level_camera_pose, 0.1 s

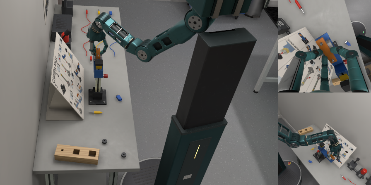R -104 1141 1531, 3 100 -2, 58 -4 -82, 20, tips 0 -15 151, 24 14 152, -11 6 152. Base. Camera 1360, 8 68 73, 99 -12 0
R474785633503600498558496418020t500500500i500500500m500500500 B500500500

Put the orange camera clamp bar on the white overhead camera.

R474786633503600498558496418005t500502499i491495497m505497497
